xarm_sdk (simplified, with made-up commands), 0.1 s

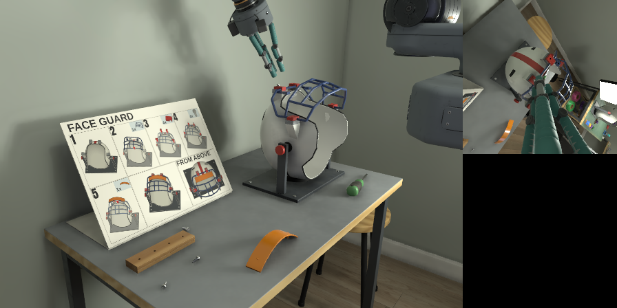R 645 -210 351, -18 -47 -87, 6 -88 46, 19. Camera -15 760 472, 62 -72 -31, -76 -65 0
arm.set_servo_cartesian([645.0, -209.9, 350.6, 151.9, 10.8, -1.8])
arm.set_gripper_position(129)

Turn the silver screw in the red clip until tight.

arm.set_servo_cartesian([643.4, -212.6, 350.5, 162.2, 16.4, 19.7])
